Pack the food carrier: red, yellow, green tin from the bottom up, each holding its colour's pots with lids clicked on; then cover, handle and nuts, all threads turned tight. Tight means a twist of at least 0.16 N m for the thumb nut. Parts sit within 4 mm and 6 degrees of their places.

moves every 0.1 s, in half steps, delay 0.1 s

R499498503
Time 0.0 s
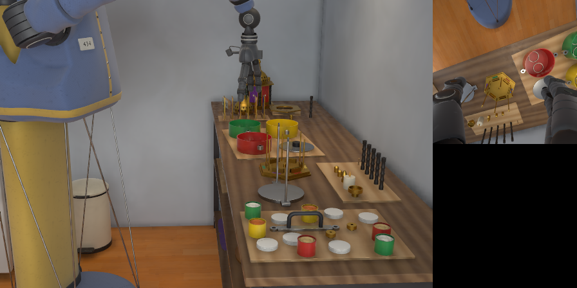C517 R530599740499600500535500594152t500408677i515590678m485590678e478475652

B502503501
B508510505
B516521510
B524531515
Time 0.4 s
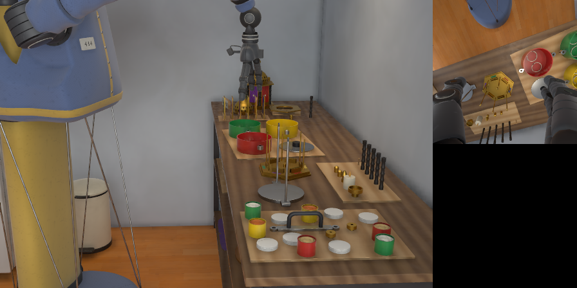C517 R533598745500600501533500594152t500408677i515590678m485590678e484475657

B531540518
B535546521
B538550524
B539552525
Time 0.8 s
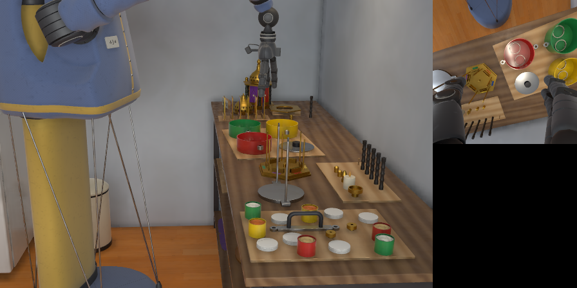C517 R551599766499600500528500596152t500408677i515590678m485590678e502476672

B539551524
B536548522
B532543520
B526534517
